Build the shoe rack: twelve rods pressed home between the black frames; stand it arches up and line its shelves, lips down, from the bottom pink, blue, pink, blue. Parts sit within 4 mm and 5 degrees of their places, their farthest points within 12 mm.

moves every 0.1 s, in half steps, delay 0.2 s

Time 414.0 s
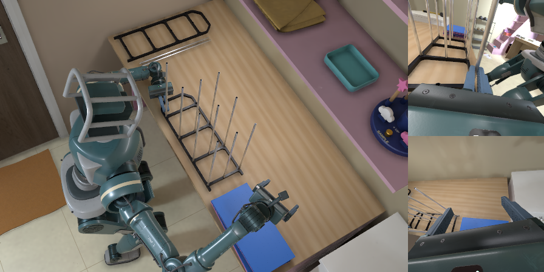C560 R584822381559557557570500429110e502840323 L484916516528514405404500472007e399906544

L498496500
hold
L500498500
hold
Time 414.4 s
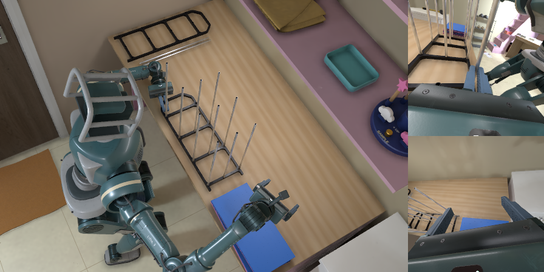C560 R584822382559557557570500429110e502840323 L484916516527517405404500472007e398906544

hold
hold
L500500500502500500510
L500500500502500500506
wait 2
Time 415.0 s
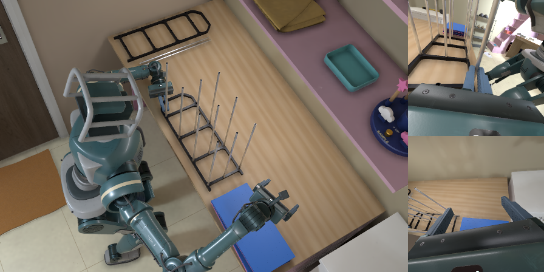C560 R584822382559557557570500429110e502840323 L484916516527517405404500472013e398905545

L499500504
L498500508
L494500523
L489500545
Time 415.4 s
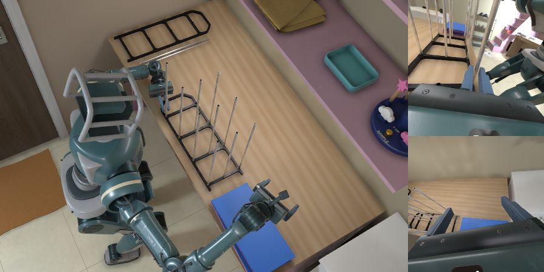C560 R584822382559557557570500429110e502840323 L484916517527518405404500472013e398905545

L492496564502494507500
L504488575508484518500
L518482585513474530500
L528478596517466539500
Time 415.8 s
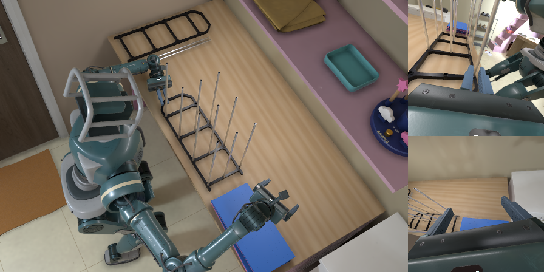C560 R584822382559557557570500429110e502840323 L483915529531522407406495467013e398901549

L530478600517462546500
L529478598519460546500
L522484592519460546500
L513492588519460546500
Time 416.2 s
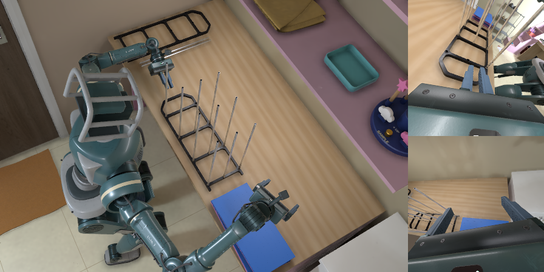C560 R584822382559557557570500429110e502840323 L489910549543545422423473442013e399887559

L503500579519460546500
L494506573519460546500
L486516565519460546500
L479522559519460546500
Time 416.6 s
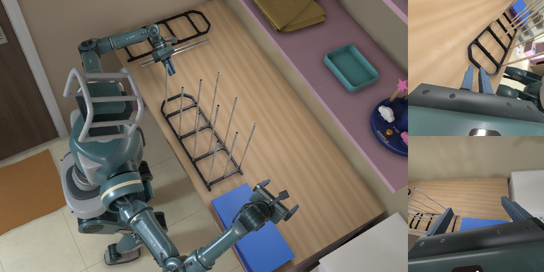C560 R584822382559557557570500429110e502840323 L490910566543570443454462420013e399872566

L473526551519460546500
L466530545519460546500e506446510
L461534542519460546500e507464506
L457536539519460546500
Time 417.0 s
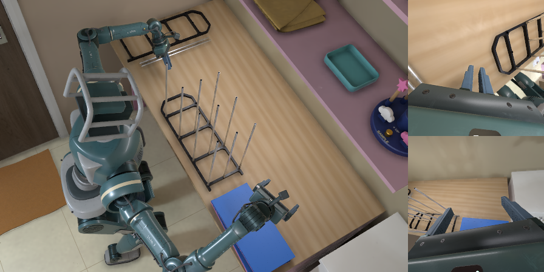C560 R584822382559557557570500429110e502840323 L485914577532587462488464407013e399862568

L455534538519462546500
L456532536519462546500
L459530533516464543500
L467524527514470536500
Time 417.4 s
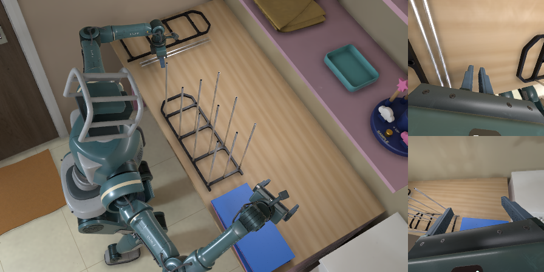C560 R584822382559557557570500429110e502840323 L475922586505599484529483406013e403862569

L475518518512478528500
L483512512508486517500
L490506508504492509500
hold
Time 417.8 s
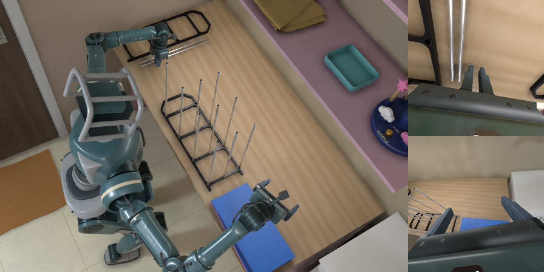C560 R584822382559557557570500429110e502840323 L470926590486599491547499412013e407869568

hold
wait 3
L496502507
L490504516
L483506527
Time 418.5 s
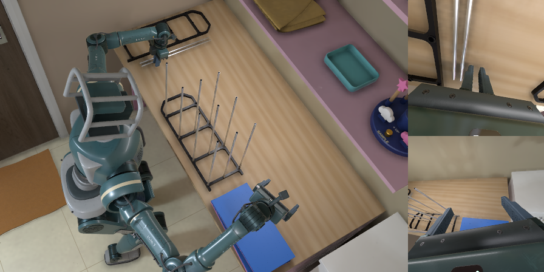C560 R584822382559557557570500429110e502840323 L469926591485598491548500412013e407869568

L479510534
L483516525
L493520513
L499520504
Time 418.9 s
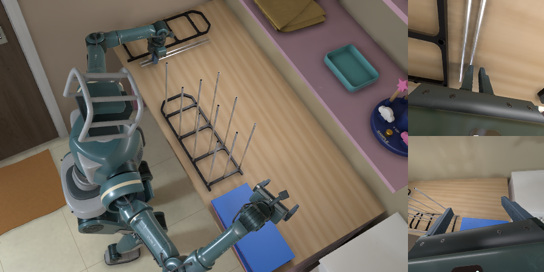C560 R584822382559557557570500429110e502840323 L466928596485598491548499412013e407868569

L500518500
hold
hold
L500504500
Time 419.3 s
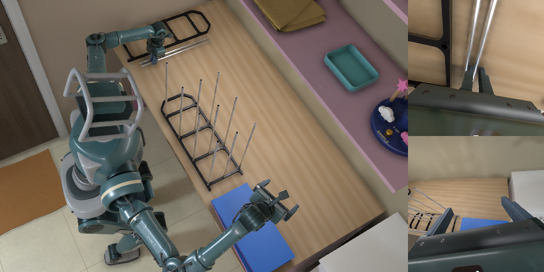C560 R584822382559557557570500429110e502840323 L465932597485598491548500412013e407869568

hold
L500504500500500500487
hold
hold
hold
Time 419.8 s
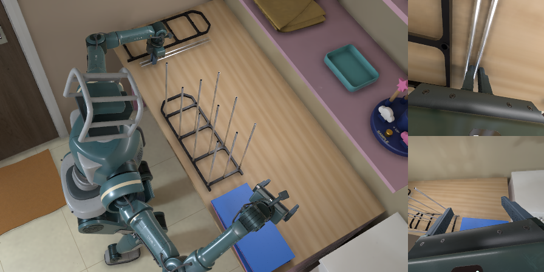C560 R584822382559557557570500429110e502840323 L465932597485599492548500412007e407869568

L500502498
L500496498
L503486497
L510468492499504496500
L522456485497510489500
L547456470492520475500
